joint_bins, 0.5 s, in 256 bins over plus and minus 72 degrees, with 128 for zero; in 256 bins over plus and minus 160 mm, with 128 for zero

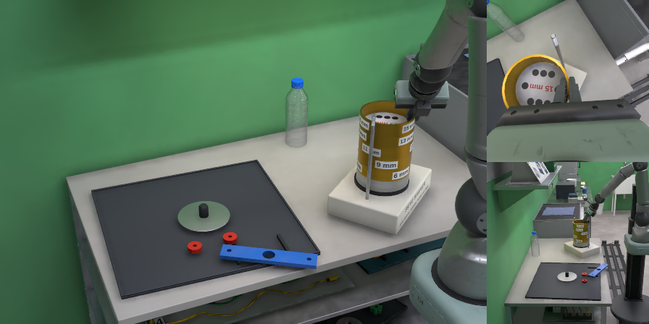R joints 32 4 -72 136 -9 8 18, -77 -428 972, -22 -53 -82, -92 38 0, 5. Torso joints 467. Camera 820 860 1761, -30 -81 -51, -93 36 -2

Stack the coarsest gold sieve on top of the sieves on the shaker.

128 129 128 128 128 128 128 47 128
